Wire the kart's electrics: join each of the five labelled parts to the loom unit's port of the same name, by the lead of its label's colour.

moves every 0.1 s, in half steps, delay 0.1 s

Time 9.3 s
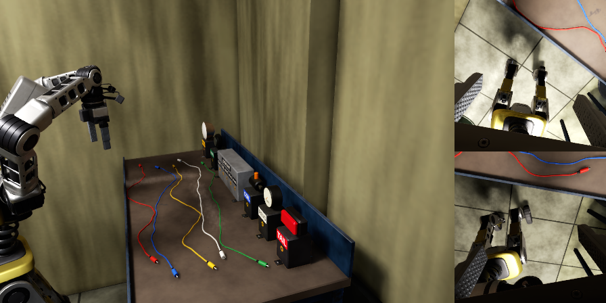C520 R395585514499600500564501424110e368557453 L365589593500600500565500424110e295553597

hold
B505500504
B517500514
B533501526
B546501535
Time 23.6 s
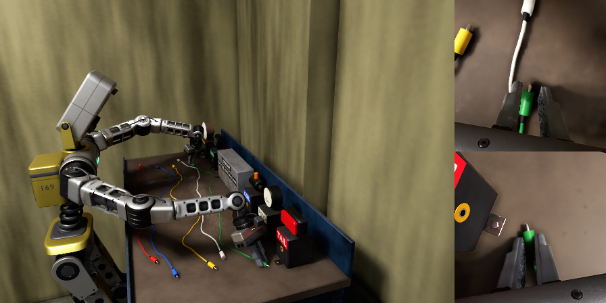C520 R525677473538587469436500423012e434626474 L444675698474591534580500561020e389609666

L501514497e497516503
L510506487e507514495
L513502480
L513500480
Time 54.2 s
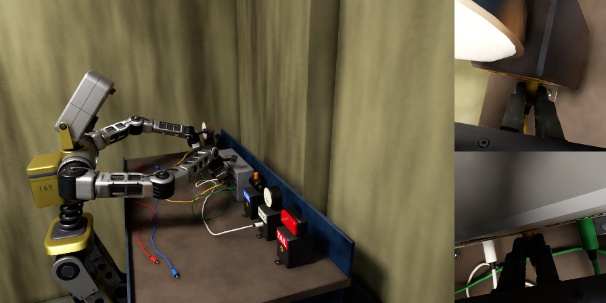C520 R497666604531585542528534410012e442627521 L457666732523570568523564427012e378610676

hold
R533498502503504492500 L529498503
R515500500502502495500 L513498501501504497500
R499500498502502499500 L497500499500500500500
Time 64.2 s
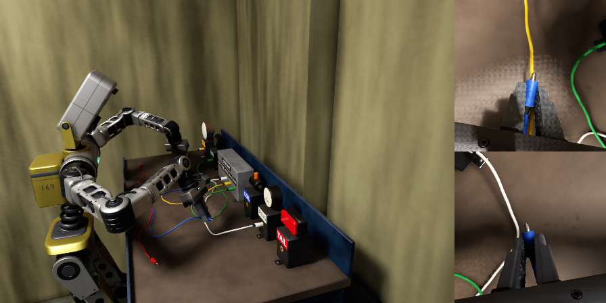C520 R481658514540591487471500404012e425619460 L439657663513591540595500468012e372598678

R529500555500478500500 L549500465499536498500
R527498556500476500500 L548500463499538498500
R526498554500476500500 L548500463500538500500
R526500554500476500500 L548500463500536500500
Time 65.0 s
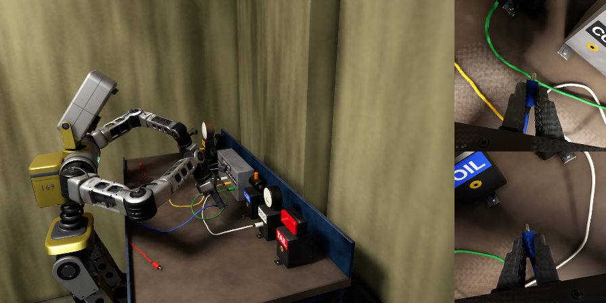C520 R493658538542591502505500400012e436620476 L460658648532591527564500423012e383600671

R534516547502478499500 L549516478500536500500e523508482
R535522538499478498500 L546522486500536500500
R533524528499478498500 L540524492499534498500
R527524519500482500500 L532522498499526498500
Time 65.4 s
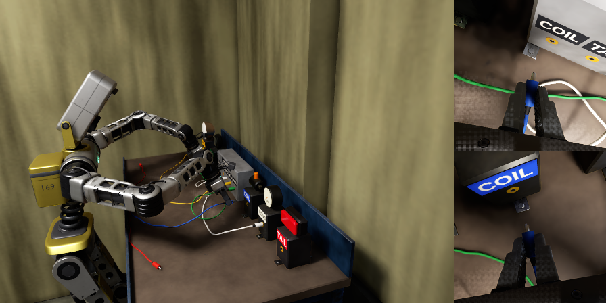C520 R501662548541591509523500403012e439622483 L471662644538591517541500409012e387603668

R522520511500488500500 L522518502502518499500
R513514506 L514514503
R507510501 L508508503500502500500
L503504501
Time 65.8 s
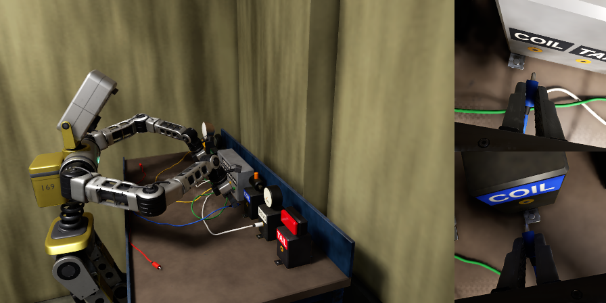C520 R505666550540591513530500405012e440623485 L475666644540590513530500405012e389606667

R502500499
hold
hold
R515500500 L515500509
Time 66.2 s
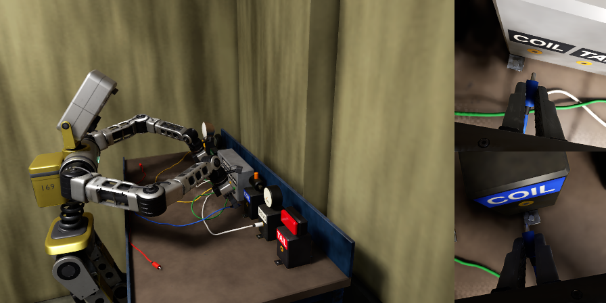C520 R505666550540591513530500405012e440623485 L476666644540591513530500405012e389606667

R530500501 L526500517
R529500503 L525502514
R519500503 L516500507
R510498503 L510498503
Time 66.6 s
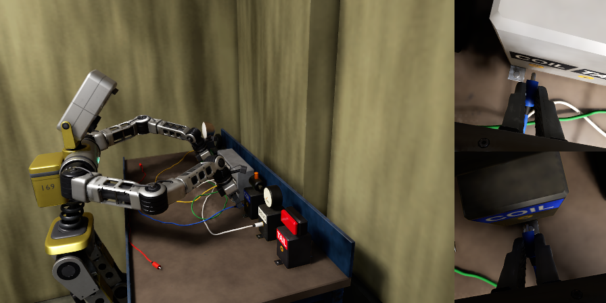C520 R510666550540591513530500405012e441623489 L480666647540591513530500405012e391607665

R510500503 L510498504
R515500505 L515500505
R521500504501500497500 L520500507501500497500
R532498509501500493500 L530498511503500492500
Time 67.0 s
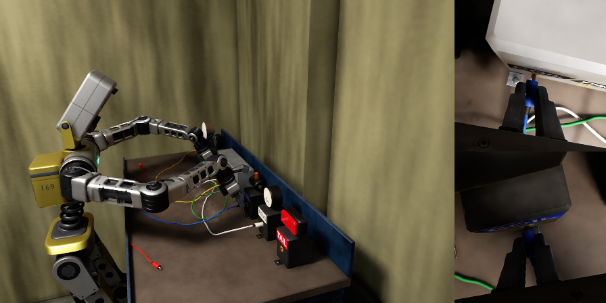C520 R512666551540591512530500404012e441623492 L482666647540591513530500405012e393608663

R539498510503500490500 L539498517503500490500
R536498509 L537498517
L532498515503500490500
hold
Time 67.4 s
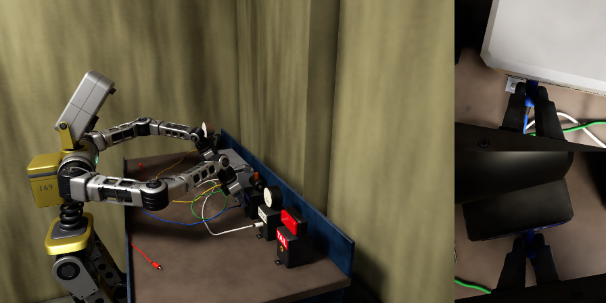C520 R513666551540591512530499405012e442623494 L483666648540591513530500405012e394609661

hold
R512498504502500495500 L511498506500500496500
R497500499502500499500 L496500500500500500500
R493500499 L493500499
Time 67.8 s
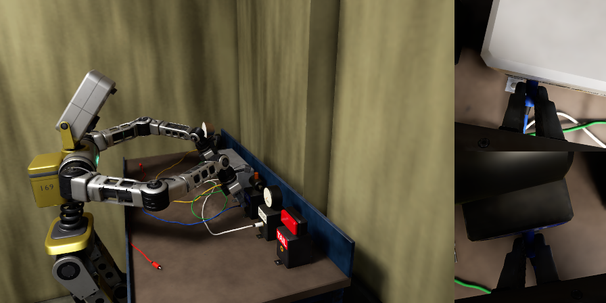C520 R513666551540591512530500405012e442623492 L483666648541591513530500405012e393608663

hold
hold
R498498501500500500500 L498498501500500500500 B500500500
hold
hold
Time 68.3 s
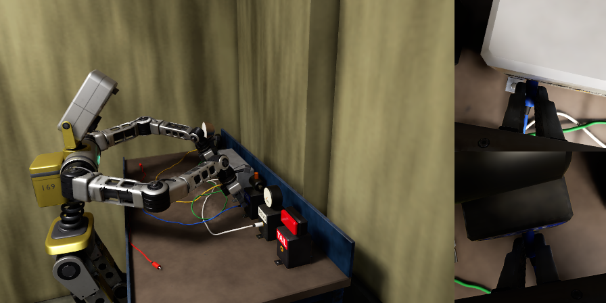C520 R513666551541590513530500405012e442623491 L483666648541590513530500404012e393608663

hold
R498498501500500500516 L498498501500500500516
hold
hold
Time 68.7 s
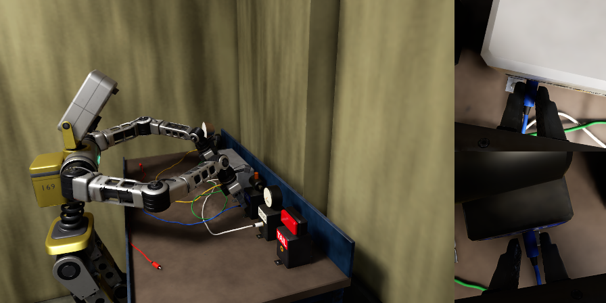C520 R513666551541590513530500405028e442623492 L483666648541590513530500404028e393608663

hold
hold
R494496496 L494494496
R487488494 L484486493
R475474491501504502500 L467470494501494502500
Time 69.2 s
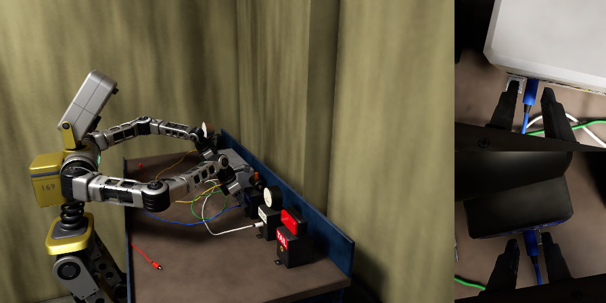C520 R512665551541590513530500405028e441622490 L482665647541590513530500405028e392607664

R464460485501508502500 L452458498499488503500
R452458472500514500500 L435456509498478501500
R442464459498520501500 L416464521498468501500
R438474447499522503500 L408478535499464503500
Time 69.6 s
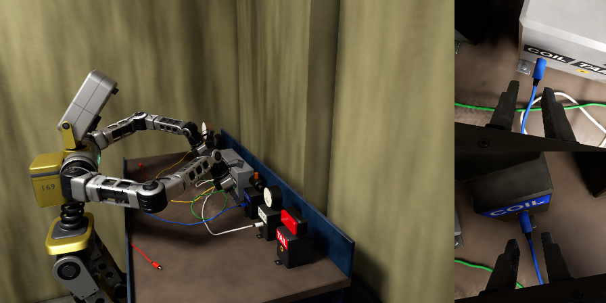C520 R503658546541591510522500403028e439619481 L470656648538591517541500409028e383601672

R437486441501522502500 L408492546499462503500
R439498439501524502500 L409502552499460503500
R440504436501524502500 L407506553499462503500
R442508435499524503500 L409506552499462503500
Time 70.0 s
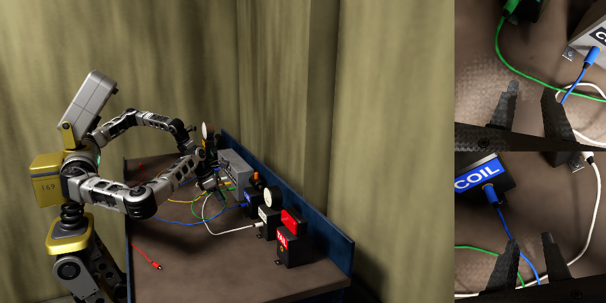C520 R490655533542591502505500400028e431619468 L450655658531591527566499424028e369600680

R442508435499524503500 L409508552497462503500
R442506435501524502500 L410506554497462503500e431506526
R439506434501524502500 L409506552499462503500
R439506434498522501500 L408506550499462503500
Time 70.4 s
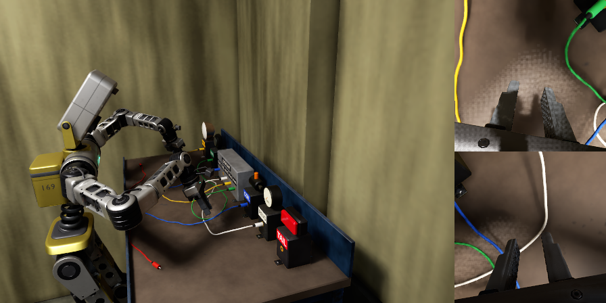C520 R477656519541591495487501401028e422619456 L430656669522592532584499446028e353602687

R442506435498522501500 L409506552499462503500
R442506437501524502500 L409506552499462503500
R442506435501524502500 L410506549498462501500
R442508435501524502500 L410506549498462501500
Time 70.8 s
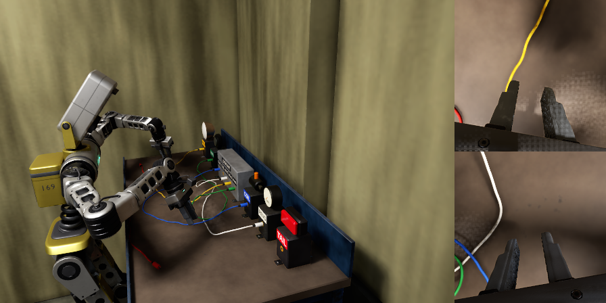C520 R464657504539591488470500405028e409618446 L410657680511593536596500472028e336608690

R440508436501524502500 L410504549498462501500
R440510436501524502500 L410508549498462501500
R440514438499522503500 L409512547499462503500
R444520443499522503500 L414518543499462503500
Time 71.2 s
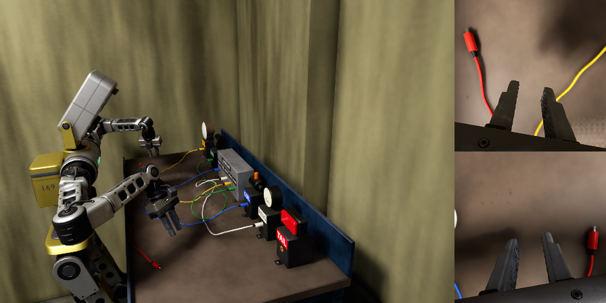C520 R451659490535592482453501412028e391615438 L390659691500593536600499501028e318617688

R449524449500524500500 L422524538498462501500
R459526458500524500500 L437526532498462501500
R468524468501522502500 L453526521498462501500
R480518478501518502500 L469520515500470500500
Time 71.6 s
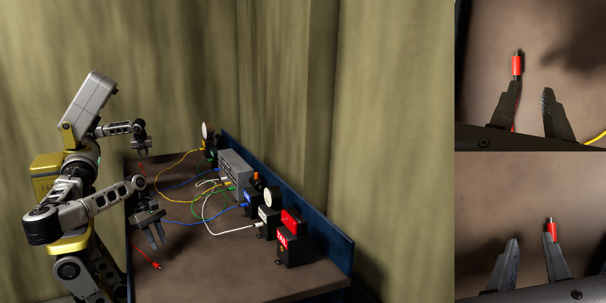C520 R441664480531592476438500421028e379613436 L374664698490594533596500530028e308622684

R488512487500512500500 L481514507500480500500
R493506494500506500500 L491506504500490500500
hold
L500500500
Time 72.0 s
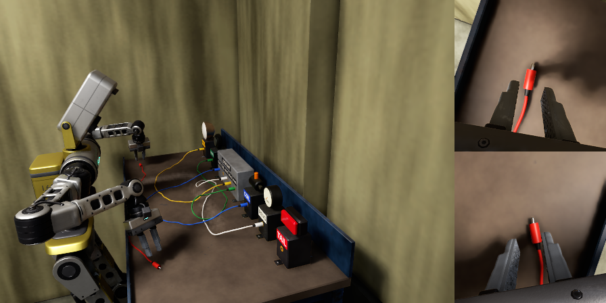C520 R438667477529592474432500426028e377612436 L370666700486594531591500542028e306622684

hold
hold
R501512497500502500500e502508499 L499512503e499508498
R501526493 L498526505
R503536490500502500500 L497536508
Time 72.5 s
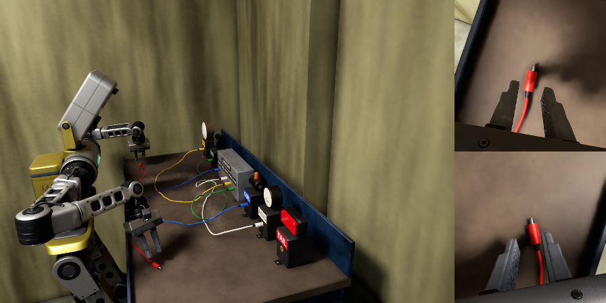C520 R438669477529592474432500427028e377613435 L370669701486594531591500542028e306623683

R502540488 L495540509
R503534492 L497534508
R504524494 L498524505
R501512497 L499512503
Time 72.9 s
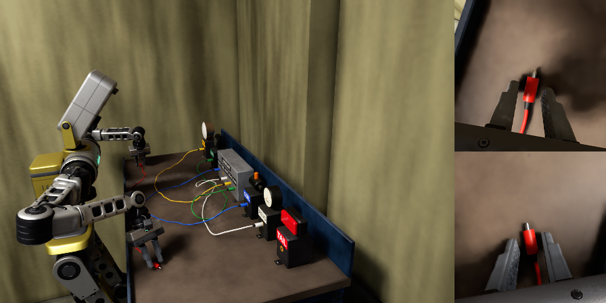C520 R439677475528592473431500427028e377612436 L369676702486594531591500542028e305623683

R500504500
L500502500
hold
R500500500500500500472 L500500500500500500472
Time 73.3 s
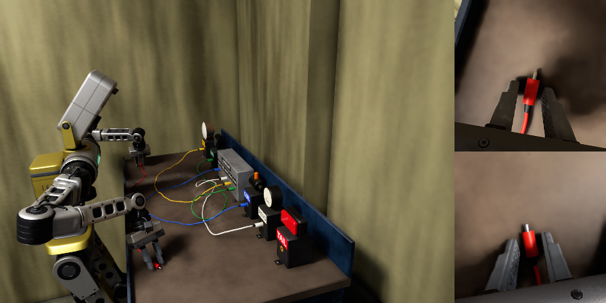C520 R439677475528592473431500427028e377612436 L369677702486594531591500542028e305623683

hold
hold
hold
hold
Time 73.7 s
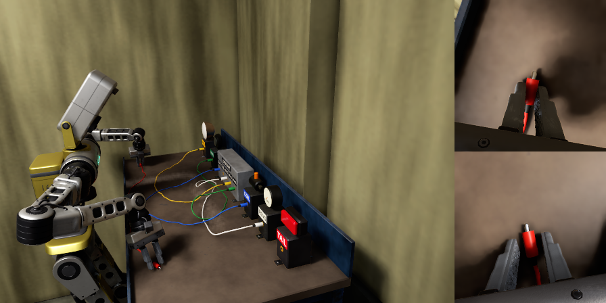C520 R439677475528592473431500427013e377612436 L369677702486594531591500542012e305623683

hold
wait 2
R504494500 L504490499
R506484500 L509476494
R513470499499496503500 L517456489500506500500
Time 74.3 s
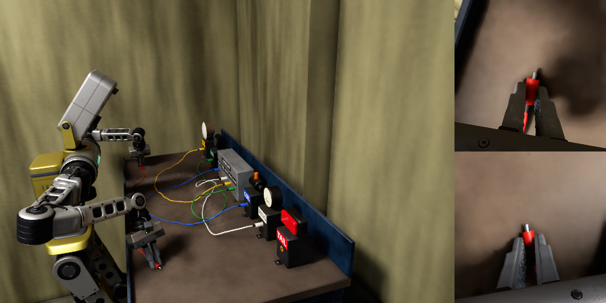C520 R440676475528592473431500427012e378613436 L370675702486594531591500542012e306623683

R522456500495492504500 L527438481500514500500
R534450499490486506500 L544432469500524500500
R544450497489480509500 L561436458500532500500
R554458495487478510500 L573454447500536500500
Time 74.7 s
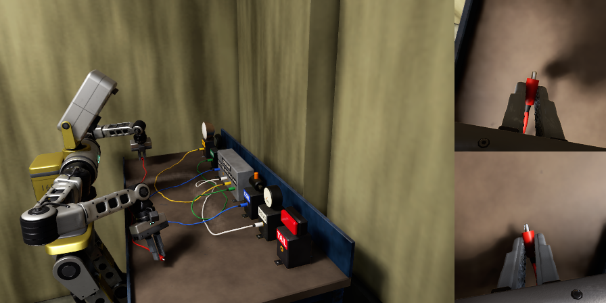C520 R445667474527592471438494422012e384614436 L377662697490594533596500529012e313619686

R563468496487476510500 L582474441500538500500
R568478496485476510500 L586490440498538501500
R569488496484476509500 L587496437498538501500e583456508
R571494495485476506500 L587500437500538500500e581452502
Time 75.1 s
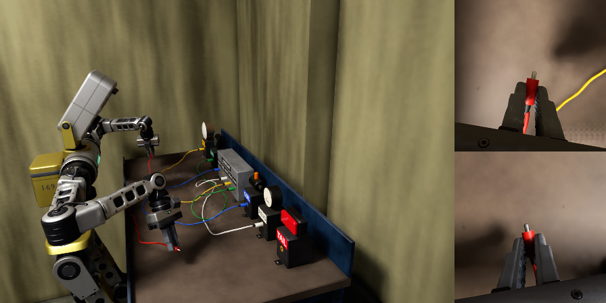C520 R459660474525591466454481413012e397616440 L395657684499594534600501501012e330610690

R571498495485476506500 L587500437499538498500
R572498497483476505500 L587500437499538498500
R572498497483476505500 L586500435499538498500
R572498497484476504500e545504527 L586500435500538500500
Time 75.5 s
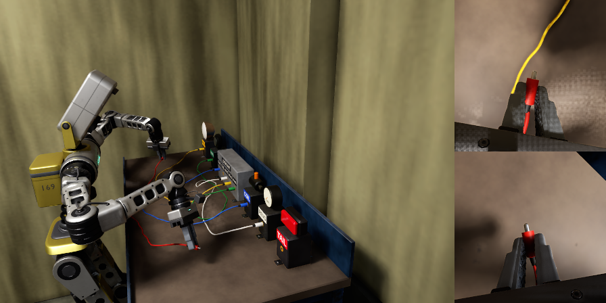C520 R475660473528588461471469410012e409619446 L414657670509594533596500472012e349602687

R573498494484476502500e541500527 L586500435500538500500
R573498494484476502500 L586500435499538498500
R574498496484476502500 L584500436499538498500
R575498498483476500500 L584500436500538500500
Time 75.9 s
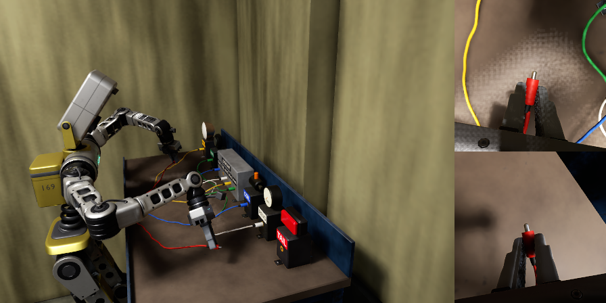C520 R491660472533583456489457410012e418620453 L433657656518594529584500446012e367599681

R573498499483476500500 L586500435500538500500
R573500499484476498500 L586500435499538498500e567492453
R573502499484476498500 L584500436499538498500
R573506499484476498500 L585502438499538498500
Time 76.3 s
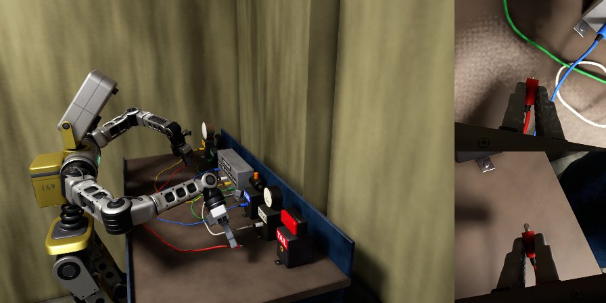C520 R507659471541578452504446416012e425620460 L452657642526594523565501424012e383598671

R572512503484476498500 L586506441500538500500
R567518505483476496500 L584516451500538500500
R557522507483478496500 L576524465499536498500
R542524507488484496500 L560530484499528498500
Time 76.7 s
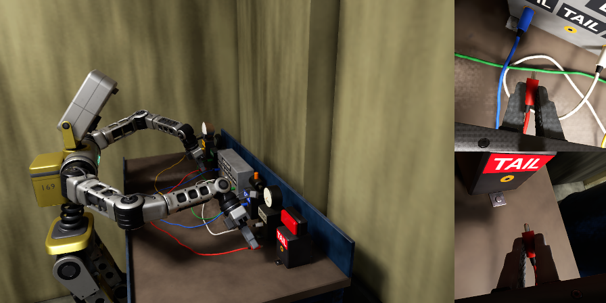C520 R523662472551571451517436425012e431622467 L471660630530594514541500409012e394602660

R529524508492488497500 L545530499499518498500
R519518505e510498513 L528522506499510498500
R510510504e506488509 L516514507
R503502503e504494505
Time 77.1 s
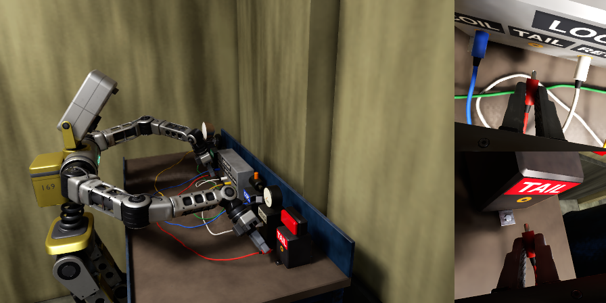C520 R529667473556567451522432430012e433622470 L479665629533594510529500404012e398607656

L501502502
L500500500
hold
R504500500 L503500501
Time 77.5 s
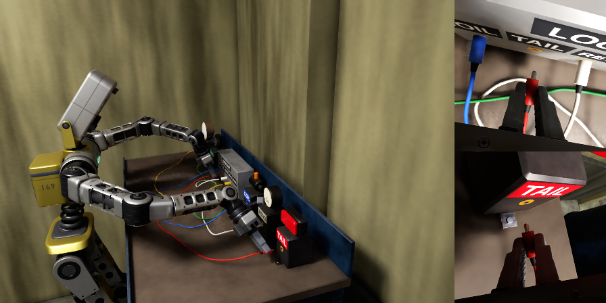C520 R529667474556567452522432430012e433622470 L480666629533594510529500404012e398607656

R517498500 L513500510
R529494503 L525502518
R526496505 L523502514
R517498504 L516500507
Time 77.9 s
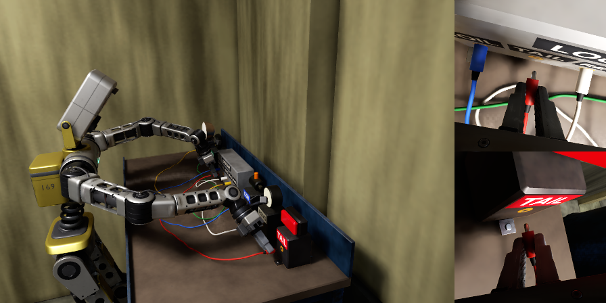C520 R533666474556568452522432430012e436622475 L483666632533594510530500405012e399608654

R510498503 L510498503
R510498504 L510500503
R515500505499498498500 L515500505502500499500
R519500510 L521500509501500497500
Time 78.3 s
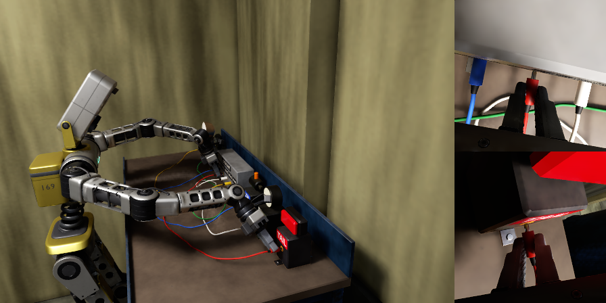C520 R535666475556567451522432430012e437623478 L486666632533594510530500404012e401609652

R528500515502494495500e513492523 L531498513501500493500
R536498520e512486530 L537500517503500490500
R533498519502494495500e510490524 L537500517
hold
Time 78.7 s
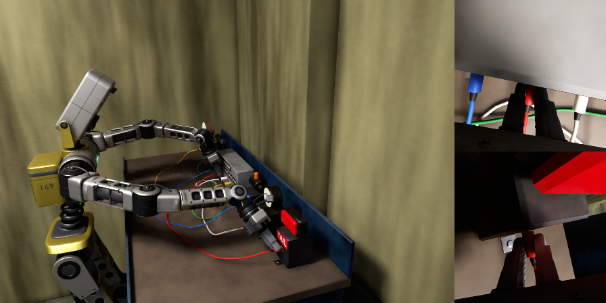C520 R537666475556567452522432430012e439621483 L487666633533594510529500404012e402610649

L529500514503498490500
R526498517501494493500
hold
hold
R512498508500496496500 L511500506500498496500
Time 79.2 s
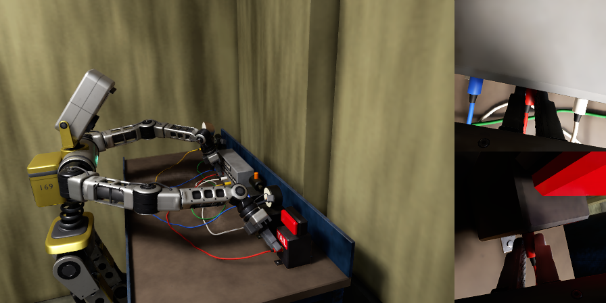C520 R537666475556567452522432430012e439621483 L487666633533594510529500404012e402610649

R496500501499500498500 L497502499499498498500
R494500500 L495502498500498500500
hold
L496502500
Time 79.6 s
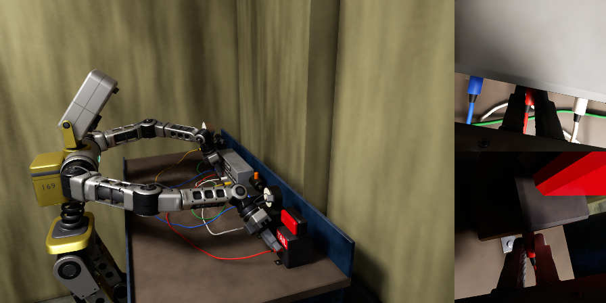C520 R537666475556567451521431431012e438620479 L487666633533594510530500405012e401609651

R496500501501500502500
R496500501
hold
R498498501500500500500 L498498501500500500500
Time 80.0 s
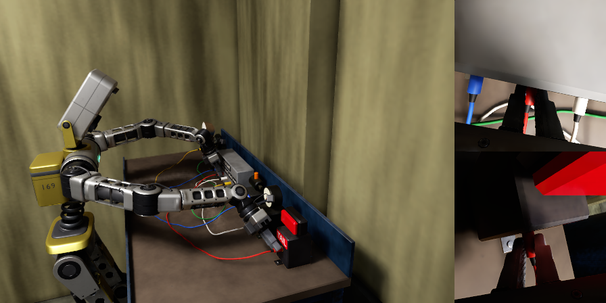C520 R537666475556567452522432430012e438620480 L487666633533594511530500405012e401609651

hold
R497498499
L497498499
R498498501 L498498501
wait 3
R498498501500500500516 L500498500500500500516
hold
hold
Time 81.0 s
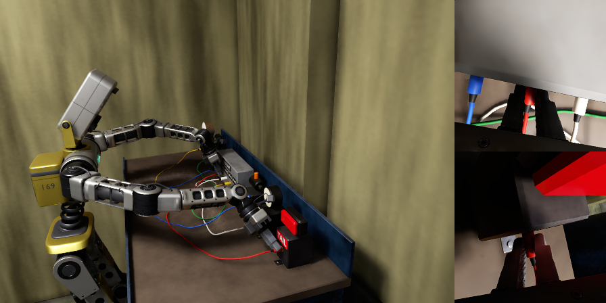C520 R537666475556567452522432430026e438620480 L488666633533594510530500405028e401609651

R500500500
L500502500
R496498501 L495498498
R487492505 L488490496
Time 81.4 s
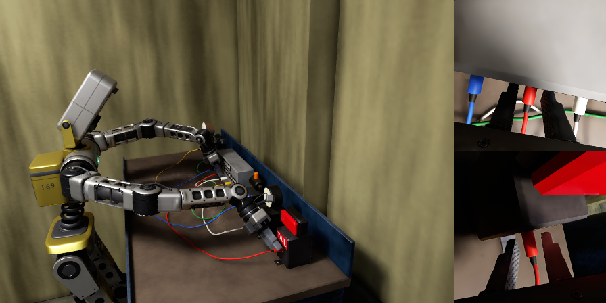C520 R537666475556567452522432430028e438620479 L487666633533594510530500404028e401608651

R474480506 L478476494499500503500
R461466505 L468462491
R454452497 L458450487500500500500
R446444485 L448444484
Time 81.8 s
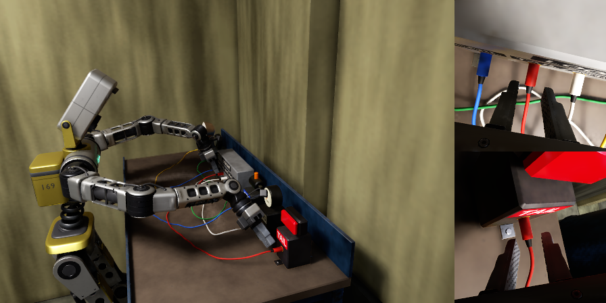C520 R529659476556567452522432430028e433617471 L481658631533594510530500404028e397603656

R447444476 L446446483
R450448473 L448450484
R460456475 L454460486
R468466480 L463468489
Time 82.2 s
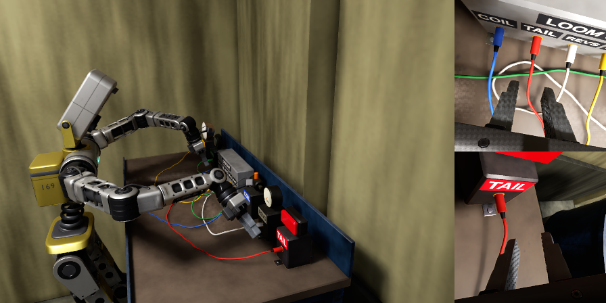C520 R518648471556567452522432430028e425613460 L469647627533594510530500405028e391597662

R479476485 L475478493
R487484490 L485486495
R494492496 L492494497
hold
